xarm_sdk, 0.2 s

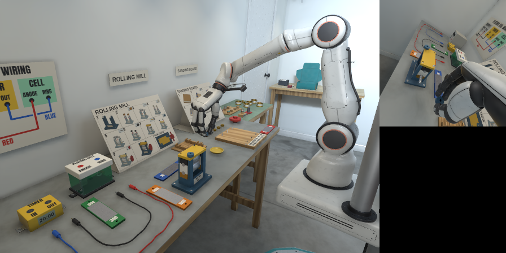R 541 159 160, 2 3 -100, 24 97 3, 16, tips 21 45 177, 34 82 178, 9 83 178, -14 60 80, -31 60 72. Base. Camera -59 928 527, 63 -70 -33, -74 -67 0
arm.set_servo_cartesian([541.1, 158.9, 159.7, 178.4, 0.6, 165.9])
arm.set_gripper_position(100)
arm.move_thumb(21.4, 44.8, 177.1)
arm.move_index(34.4, 81.7, 178.3)
arm.move_middle(9.0, 82.7, 178.2)
arm.move_ring(-14.1, 60.2, 79.9)
arm.move_little(-31.2, 59.6, 72.3)
base.move(0.0, 0.0, 0.0)

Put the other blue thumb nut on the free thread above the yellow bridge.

arm.set_servo_cartesian([529.0, 195.4, 171.9, 177.5, -0.1, 175.4])
arm.set_gripper_position(8)
arm.move_thumb(23.4, 59.8, 173.1)
arm.move_index(32.4, 73.7, 175.3)
arm.move_middle(8.4, 75.6, 175.2)
arm.move_ring(-15.1, 61.2, 78.9)
arm.move_little(-30.6, 59.5, 72.2)
base.move(0.0, 0.2, 0.0)
